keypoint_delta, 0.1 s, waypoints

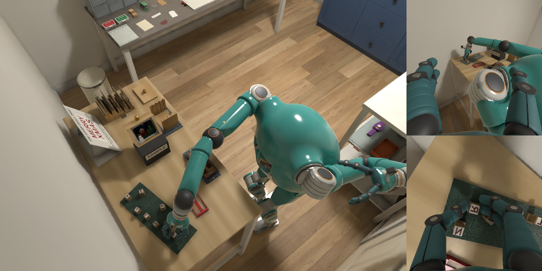R -165 1204 298, -26 91 -31, -94 -16 31, 20, tips 0 -19 146, 12 17 147, -12 19 147. L 476 934 411, -100 9 -2, -2 2 100, 126, tips 0 75 145, 12 -74 147, -12 -74 147. Base. Camera 1245, -3 84 55, 100 3 0

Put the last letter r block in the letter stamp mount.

R501501500494498501504499499t500502500i500498499m500498500 L500500499 B500500500
